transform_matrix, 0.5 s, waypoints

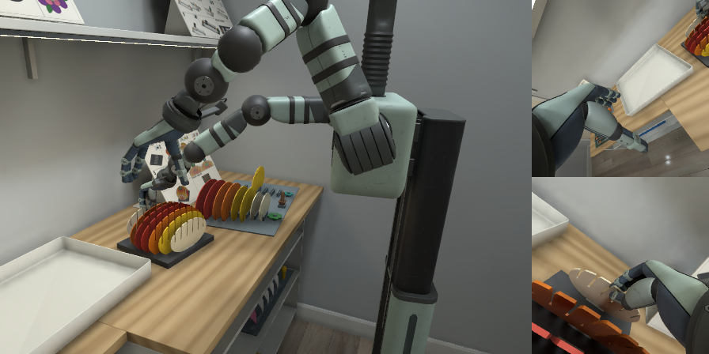R 711 -100 105, 14 14 -98, 93 -37 8, 0, tips 12 33 103, 19 44 105, 4 45 104, -9 37 47. L 440 351 385, 0 0 -100, -100 0 0, 81, tips 13 10 103, 18 -89 104, 3 -89 105, -11 -90 102. Base. Camera 142 951 607, 16 -94 -31, -98 -18 4
right matrix: 0.348 0.927 0.142 0.711 0.919 -0.367 0.145 -0.100 0.186 0.080 -0.979 0.105; gripper: 0.000; thumb: 0.012 0.033 0.103; index: 0.019 0.044 0.105; middle: 0.004 0.045 0.104; ring: -0.009 0.037 0.047
left matrix: 0.000 -1.000 -0.002 0.440 -1.000 0.000 -0.001 0.351 0.001 0.002 -1.000 0.385; gripper: 0.081; thumb: 0.013 0.010 0.103; index: 0.018 -0.089 0.104; middle: 0.003 -0.089 0.105; ring: -0.011 -0.090 0.102
base: 0.000 0.000 0.000

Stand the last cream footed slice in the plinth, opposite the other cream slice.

right matrix: 0.349 0.927 0.141 0.710 0.916 -0.369 0.158 -0.101 0.198 0.074 -0.977 0.103; thumb: 0.011 0.036 0.102; index: 0.019 0.042 0.104; middle: 0.004 0.043 0.103
left matrix: 0.000 -1.000 -0.001 0.440 -1.000 0.000 0.000 0.350 0.000 0.001 -1.000 0.385
